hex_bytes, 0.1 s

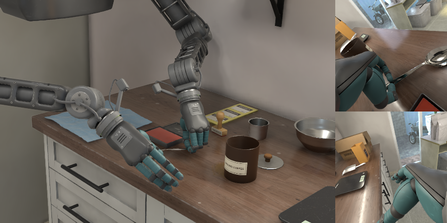R 13 555 1079, 70 67 25, 32 2 -95, 96, tips 15 -13 123, 22 106 124, 4 106 125, -12 107 122. L 81 675 1396, 0 100 0, -36 0 93, 0, tips 18 -33 106, 20 -53 108, 7 -44 69, -10 -41 61. Camera 682, 1 37 93, 100 -3 0

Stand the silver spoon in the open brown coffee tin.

8008008008008008000008008008008008008008008008008008008008097FC7D68157C67E3FFF800800800800800800800800800800800800
